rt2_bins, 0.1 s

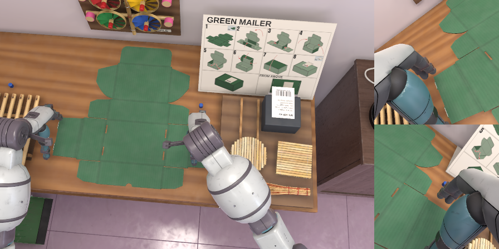R 811 -27 917, -19 1 -98, 98 -5 -19, 119, tips 21 -14 152, 30 130 154, 6 130 155. L 818 445 925, -19 1 -98, -98 4 19, 119, tips 21 14 152, 30 -130 154, 6 -130 154. Base. Camera 461 -13 2100, 32 1 -95, 2 -100 0

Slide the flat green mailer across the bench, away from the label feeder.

0 136 123 124 128 130 127 0 128 128 128 128 128 128 128 128 128 142 120 125 128 130 127 0 128 128 128 128 128 128 128 128 128 128 128 128
